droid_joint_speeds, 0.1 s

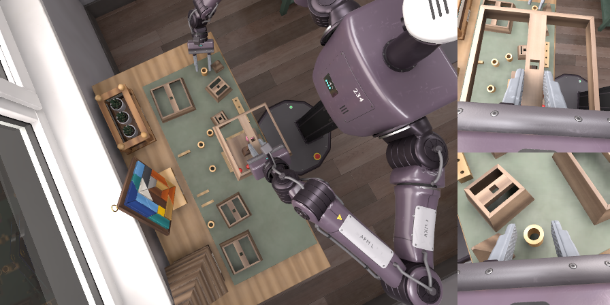R joints 63 76 -119 72 -8 48 -142, 398 -437 66, 27 65 -71, 92 -38 0, 48. L joints 99 56 -89 126 -52 20 81, 395 18 399, 0 -67 -75, -100 0 0, 25. Torso joints 819. Base. Camera 520 84 1191, -5 -11 -99, -90 44 0

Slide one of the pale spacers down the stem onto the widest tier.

[-0.32, -0.21, 0.10, -0.26, 0.29, 0.05, 0.14, 0.57, -0.10, 0.01, -0.31, 0.00, 0.23, -0.22, -0.19, 1.00, -0.002, 0.000, 0.000, 0.00]
